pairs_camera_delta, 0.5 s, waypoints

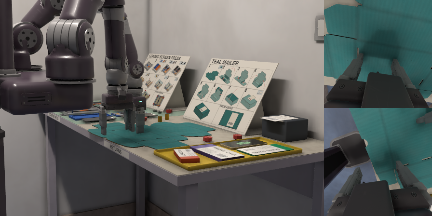R -149 72 1528, 0 98 20, 89 -9 44, 91. L -105 75 1705, 0 99 16, 56 13 -82, 75. Base. Camera 352, 1 -99 -15

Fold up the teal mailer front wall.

R: position x=-1 y=+6 z=+0 rotation rx=+0.1 ry=-1.8 rz=-0.4 | L: position x=-3 y=+0 z=-2 rotation rx=-0.2 ry=+0.0 rz=+0.3 grip=+1 | base forward=-1 left=+0 turn_left=+0.0
